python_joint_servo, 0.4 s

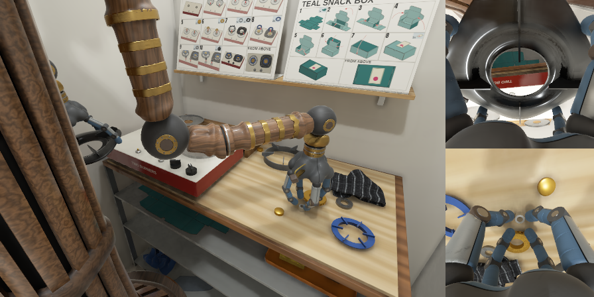R joints -2 -2 70 96 2 -95 -76, 235 -666 856, 0 0 -100, 99 14 0, 36, tips 0 -28 179, 27 0 179, 0 28 179, -27 0 179. L joints -3 -36 -13 138 -4 -94 -68, 296 126 982, 14 -10 -98, -17 98 -12, 195, tips 0 126 167, 127 0 167, 0 -127 168, -127 0 168. Torso joints 615. Base. Camera -374 -473 1362, 88 11 -47, 12 -99 -1
right.servo_j([-0.040, -0.036, 1.228, 1.669, 0.035, -1.655, -1.330])
right.gripper.move(0.036)
right.move_thumb(0.000, -0.028, 0.179)
right.move_index(0.027, 0.000, 0.179)
right.move_middle(0.000, 0.028, 0.179)
right.move_ring(-0.027, 0.000, 0.179)
left.servo_j([-0.049, -0.620, -0.224, 2.413, -0.062, -1.642, -1.180])
left.gripper.move(0.195)
left.move_thumb(0.000, 0.126, 0.167)
left.move_index(0.127, 0.000, 0.167)
left.move_middle(0.000, -0.127, 0.168)
left.move_ring(-0.127, 0.000, 0.168)
torso.move(0.615)
base.move(0.000, 0.000, 0.000)

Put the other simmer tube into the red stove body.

right.servo_j([-0.040, -0.037, 1.227, 1.663, 0.036, -1.649, -1.329])
right.move_index(0.028, 0.000, 0.179)
right.move_middle(0.000, 0.027, 0.179)
right.move_ring(-0.028, 0.000, 0.179)
left.servo_j([-0.049, -0.620, -0.224, 2.415, -0.062, -1.644, -1.179])
left.move_thumb(-0.004, 0.084, 0.178)
left.move_index(0.061, 0.000, 0.180)
left.move_middle(0.001, -0.061, 0.180)
left.move_ring(-0.064, -0.001, 0.180)
